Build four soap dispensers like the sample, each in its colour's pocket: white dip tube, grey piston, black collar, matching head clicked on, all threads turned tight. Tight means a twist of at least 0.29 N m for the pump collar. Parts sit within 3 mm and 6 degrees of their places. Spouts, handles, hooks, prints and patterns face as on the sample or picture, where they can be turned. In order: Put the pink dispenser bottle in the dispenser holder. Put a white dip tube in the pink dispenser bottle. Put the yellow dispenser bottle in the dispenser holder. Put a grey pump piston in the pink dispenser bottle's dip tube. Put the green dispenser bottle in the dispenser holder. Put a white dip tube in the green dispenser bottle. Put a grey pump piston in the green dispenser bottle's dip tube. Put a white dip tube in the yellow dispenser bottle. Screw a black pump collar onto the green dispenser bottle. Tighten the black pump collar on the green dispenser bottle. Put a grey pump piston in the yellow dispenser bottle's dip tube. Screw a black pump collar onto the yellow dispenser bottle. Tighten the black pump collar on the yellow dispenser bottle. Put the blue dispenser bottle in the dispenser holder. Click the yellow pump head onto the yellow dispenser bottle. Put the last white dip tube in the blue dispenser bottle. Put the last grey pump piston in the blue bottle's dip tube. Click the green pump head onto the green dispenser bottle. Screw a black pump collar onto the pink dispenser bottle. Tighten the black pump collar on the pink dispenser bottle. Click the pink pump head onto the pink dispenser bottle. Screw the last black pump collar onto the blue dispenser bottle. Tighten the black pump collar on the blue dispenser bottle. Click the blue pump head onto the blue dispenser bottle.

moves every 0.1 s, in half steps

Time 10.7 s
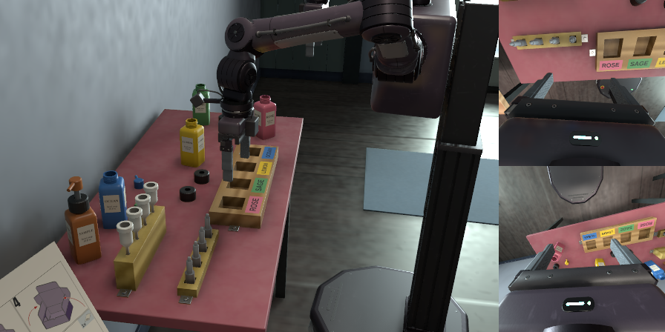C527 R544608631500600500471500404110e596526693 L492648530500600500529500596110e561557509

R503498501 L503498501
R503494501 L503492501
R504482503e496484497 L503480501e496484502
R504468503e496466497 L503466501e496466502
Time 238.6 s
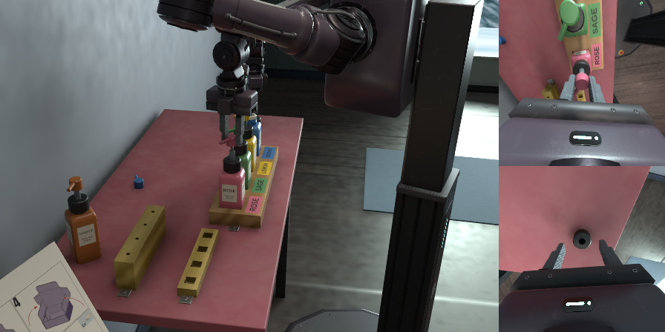C527 R503680707500600500488500599066e566574685 L489645557500600500592500461025e474548490

L502514499
L501514497
L501514497
L502514499
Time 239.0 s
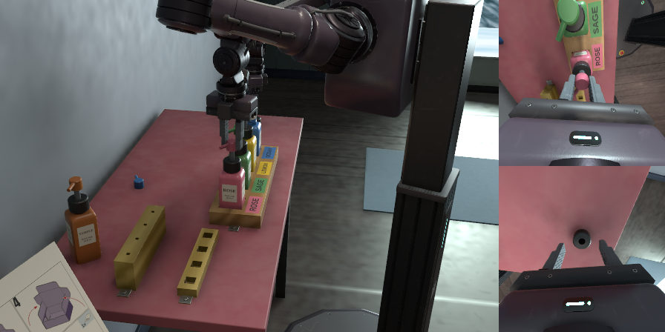C527 R503680707500600500488500599066e566574685 L489648557500600500592500461025e473550490

L502516499
L501516497
L501522497
L501524497
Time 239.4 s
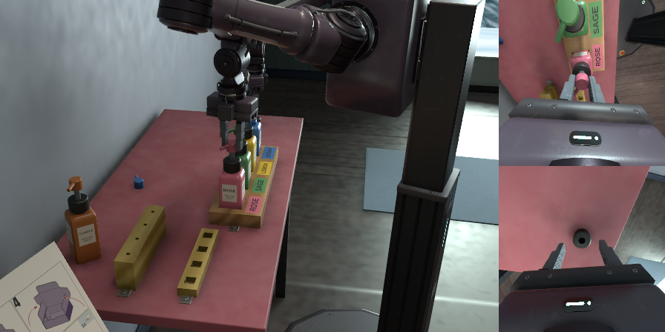C527 R504680707500600500488500599066e565574685 L489648557500600500592500461025e473550491

hold
hold
hold
R504516498 L503512496
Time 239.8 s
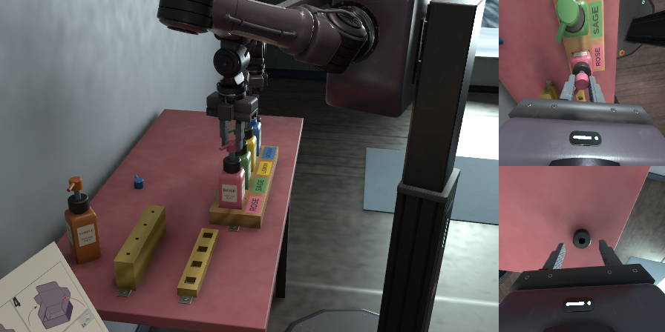C527 R504681707500600500488500599066e565575685 L489648557500600500592500461025e473550491

R508534498 L503502496500500500519
R508540498 L503500496
R504536498 L503500496
R503534496
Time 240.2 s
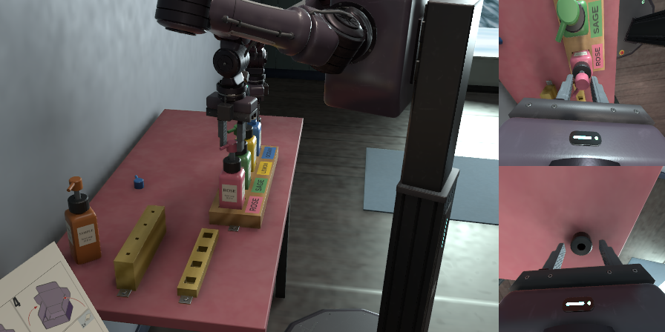C527 R505689708500600500489500599066e564579685 L489648557500600500592500461033e473550491

R503530496
R502518499
hold
hold
R503496496500500500467
